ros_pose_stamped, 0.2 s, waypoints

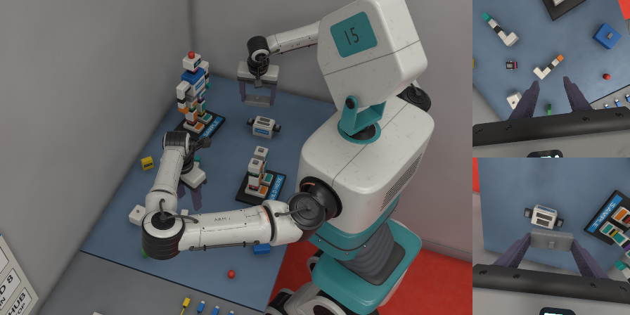R 550 -221 147, 11 -18 -98, 85 52 0, 89. L 419 246 151, 0 -9 -100, -100 -1 0, 55. Base. Camera -293 857 1389, 43 -50 -75, -75 -66 1
right_pose: {position: {x: 0.5498, y: -0.2209, z: 0.1468}, orientation: {x: 0.487, y: 0.867, z: -0.052, w: 0.092}}
right_gripper: {position: 0.0893}
left_pose: {position: {x: 0.4186, y: 0.2457, z: 0.1510}, orientation: {x: 0.709, y: -0.703, z: 0.031, w: 0.029}}
left_gripper: {position: 0.0552}
base: {forward: 0.0000, left: 0.0000, turn_left: 0.000}

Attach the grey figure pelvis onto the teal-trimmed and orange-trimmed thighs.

right_pose: {position: {x: 0.5321, y: -0.2033, z: 0.1578}, orientation: {x: 0.553, y: 0.826, z: -0.059, w: 0.088}}
right_gripper: {position: 0.0796}
left_pose: {position: {x: 0.4289, y: 0.2957, z: 0.1361}, orientation: {x: 0.688, y: -0.725, z: 0.018, w: 0.021}}
base: {forward: 0.0001, left: 0.0000, turn_left: 0.000}
